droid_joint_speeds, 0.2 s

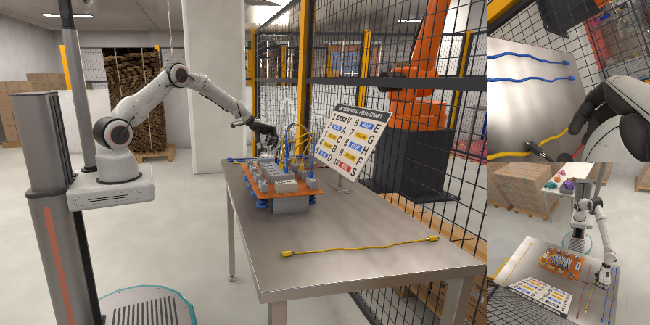R joints -27 48 73 134 -35 -131, 822 262 971, 19 -39 -90, 94 35 5, 16, tips 24 40 154, 25 94 157, 9 62 105, -14 57 93, -30 56 85. Torso joints 588. Base. Camera 185 -1190 1368, 30 91 -28, 95 -32 -1

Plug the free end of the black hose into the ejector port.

[0.11, 0.27, -0.44, 0.81, -0.24, -0.33, 0.88, 0.000, 0.000, 0.000, 0.000, 0.000, 0.000, 0.000, 0.000, 0.000, 0.000, 0.000, 0.000, 0.000, 0.000, 0.000, 0.000, 0.000, 0.000, 0.00]
